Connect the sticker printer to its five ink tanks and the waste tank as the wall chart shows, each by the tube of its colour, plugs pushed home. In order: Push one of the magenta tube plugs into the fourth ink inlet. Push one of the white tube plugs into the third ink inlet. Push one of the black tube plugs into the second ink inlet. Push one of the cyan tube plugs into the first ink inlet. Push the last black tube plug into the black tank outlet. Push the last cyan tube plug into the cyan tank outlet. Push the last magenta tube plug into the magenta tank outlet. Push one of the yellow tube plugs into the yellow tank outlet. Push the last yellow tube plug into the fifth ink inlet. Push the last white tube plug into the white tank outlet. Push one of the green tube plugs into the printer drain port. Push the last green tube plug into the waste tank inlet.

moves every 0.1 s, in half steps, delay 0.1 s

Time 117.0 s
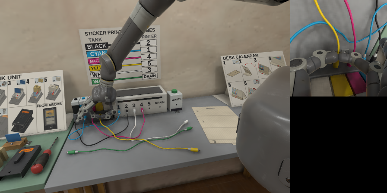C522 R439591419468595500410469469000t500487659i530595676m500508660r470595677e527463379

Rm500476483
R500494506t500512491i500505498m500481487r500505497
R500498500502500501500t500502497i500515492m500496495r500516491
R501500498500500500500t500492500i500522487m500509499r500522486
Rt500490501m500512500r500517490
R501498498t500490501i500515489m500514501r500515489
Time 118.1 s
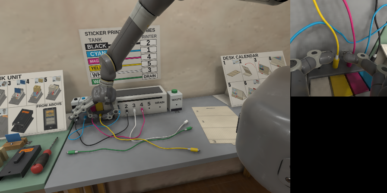C522 R439591418468595500410469469020t500478657i530624658m500520660r470622660e526462379

R518468476499514497500
R528464465499528496500
R538468453500540494500
R554470444498550493500
R566472437497556491500
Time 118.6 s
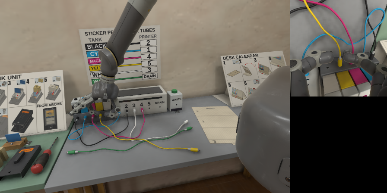C522 R445584411470595506405471488020t500478658i530624657m500520660r470625657e525447371

R578476434497560491500
R584482434497560491500
R588488435495560490500
R591492437492562491500
R595496438492562491500
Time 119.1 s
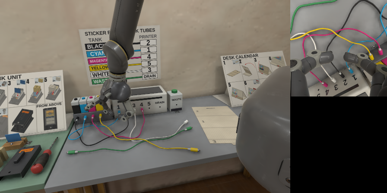C522 R467578394483597516412478543019t500478658i530624657m500520660r470625657e518427348

R596498442492560493500
R597500447492560493500
R597502453492560493500
R597502459491560495500
R597502466490560497500
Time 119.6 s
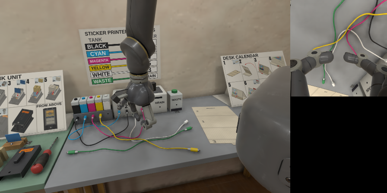C522 R494577379497599515451486586019t500478658i530624657m500520660r470625657e518418335

R596502474490562499500
R593502479489562501500
R591504485489560501500
R589506490489558501500
R587508496491560503500
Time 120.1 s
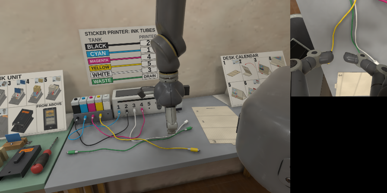C522 R520578372503600505508495600019t500478658i530624657m500520660r470625657e527415339

R586510500492560504500
R583514503492560504500
R575518507494560505500
R567522509496558507500
R557524506496552507500
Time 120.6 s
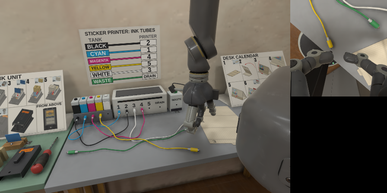C522 R543581372499600497562503579019t500478658i530624657m500520660r470625657e545416353

R542524505496544505500
R526524504498536506500
R516524503499528504500
R510518501499520502500
hold
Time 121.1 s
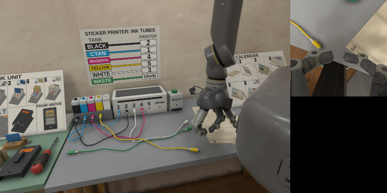C522 R553588373493600495587509548019t500478658i530624657m500520660r470625657e562421364

hold
R500500500
hold
R499504502
R499514502502500501500
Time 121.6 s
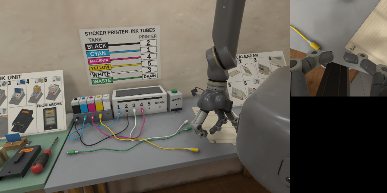C522 R554589373492600496589509545019t500478658i530624657m500520660r470625657e564422365

R501524504
R501530504
R500530500
R499524497
R500518500
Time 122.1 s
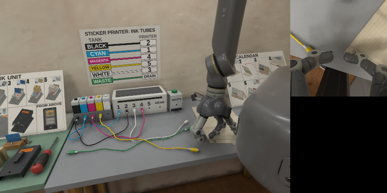C522 R554596374492600496589509545019t500478658i530624657m500520660r470625657e569428371

R499512502
R503508499
R509504497500496500500
R519502493499492502500r500499501
R526502491499488502500
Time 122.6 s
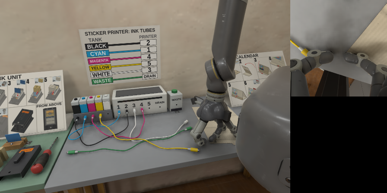C522 R554598374493600497589508546019t500478658i530625656m500520660r470626656e570431374

R533502489499486502500
R535502490499484502500
R537502491497482501500r500500499
R537502491497484501500
R530502493499486502500r500499500
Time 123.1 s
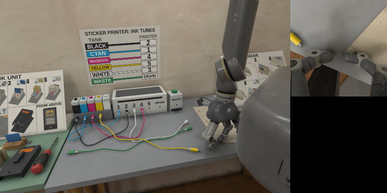C522 R563599372494600496581507558019t500478658i530625656m500520660r470625657e577431373

R523500495499490504500i500498501
R516500497497494501500r500502499
hold
Ri500499501r500501500
R502502501499500502500i500501500r500497502
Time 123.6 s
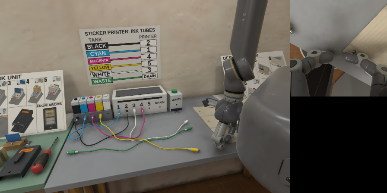C522 R568599371494600496576508564019t500478658i530625656m500520660r470627655e581431373

hold
R500500500i500498502r500501499
R499492497r500502499
R497474497497496501500i500499501
R490452497500490500500r500499500
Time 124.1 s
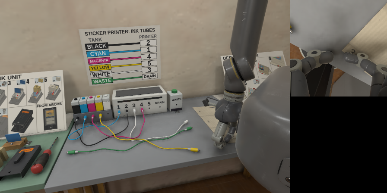C522 R568598371494600496576507564019t500478658i530624658m500520660r470625657e581430372

R472434495503482499500i500501499r500499500
R451438491503472497500
R430460488504464495500r500501500
R420480487506460494500r500500501
R417490484506458494500r500500501
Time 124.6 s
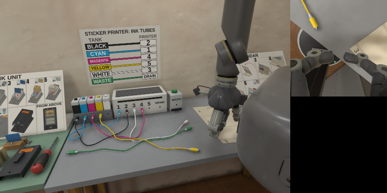C522 R558584369497600497561504579019t500478658i530625657m500520660r470625656e564417359

R419496485506458495500
R433500487505464497500
R456500492505472497500
R480500496504482499500
R494500498
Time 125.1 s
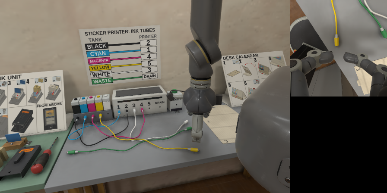C522 R539583365501600503530497595019t500478658i530625657m500520660r470623658e542415351

R500500500
hold
hold
R496512501
R489530503
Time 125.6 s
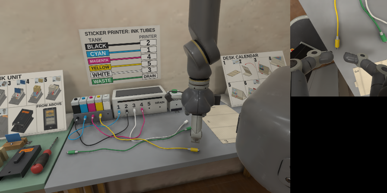C522 R539583365501600504527496596019t500478658i530625657m500520660r470623658e542415351

R479544506
R474548509
R479544506
R488540505500500500500
R495532503
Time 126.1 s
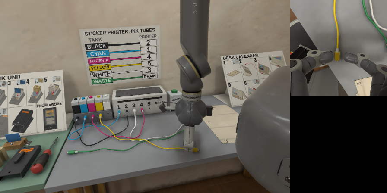C522 R534594366501600503527496596019t500478658i530625657m500520660r470623658e537426361

R500524500t500501500
R500514500t500505500m500495500
R500508500
R500504500m500495500
Rt500504500m500495500
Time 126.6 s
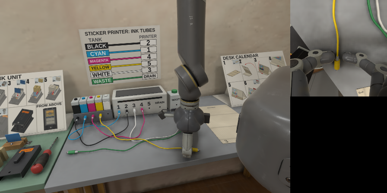C522 R533600367501600503527497596013t500481658i530625657m500517660r470623658e536432366

Rm500495500
Rt500503500m500495500
Rt500504500m500495500
Rt500504500m500495500
Rt500504500
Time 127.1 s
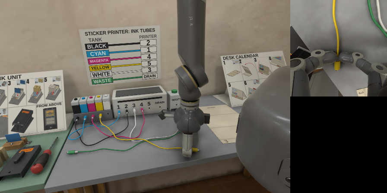C522 R533600367501600503527496596002t500485658i530625657m500510660r470623658e536432366

R500492500t500503498i500499501m500494497r500501499
R501482498t500503497i500496504r500499501
R500468500501492498500t500504497i500494505m500494496r500498501
R496454505503478497500i500496504m500494497r500498502
R488448511505466497500
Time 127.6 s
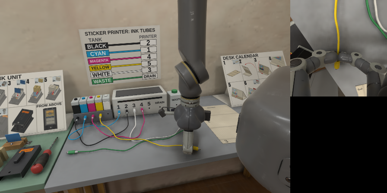C522 R533596367501600504525496597000t500486658i530622660m500509660r470622660e535428362

R483450520506456495500i500498502r500496503
R476458534506448495500i500499501r500499501
R469468545508442496500i500500499
R467480550509438497500
R467490557511436497500
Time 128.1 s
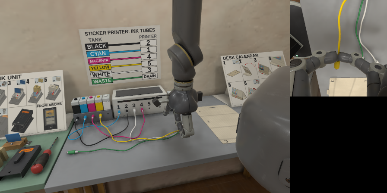C522 R528583374501599510481490598000t500486658i530619662m500509660r470618663e532418348

R464496560511436499500
R464500562510438501500
R465500564510438503500
R464500568509438505500
R463502570508438507500
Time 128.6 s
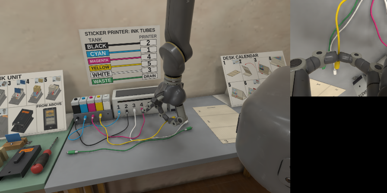C522 R517582391492598518428482567000t500486658i530615666m500509660r470620661e535420353

R464506573508438507500
R464512575508438509500
R466518573505440510500
R473520571503446509500
R478522564504456508500
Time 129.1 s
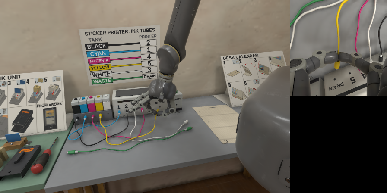C522 R507585410477596515404475513000t500486658i530614666m500509660r470620661e555430371

R483524553504466508500
R487524540502474507500
R496516526501484504500
R499506510
R497502501501500503500
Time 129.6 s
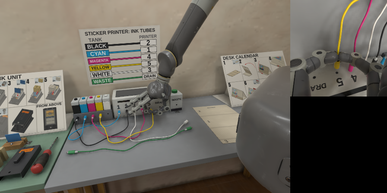C522 R502591423469595508406470483000t500486658i530614666m500508660r470620661e571446383

hold
hold
hold
R499498502498500499500
R498496506496498499500
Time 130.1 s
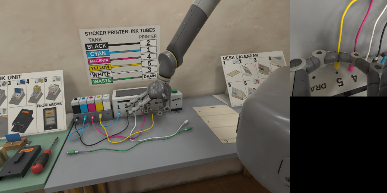C522 R502591424468594508406469482000t500486658i530614666m500508660r470620661e572446383

R499496510494498500500
R499496510494500500500
R499496510494500500500
R497498510
R497502510
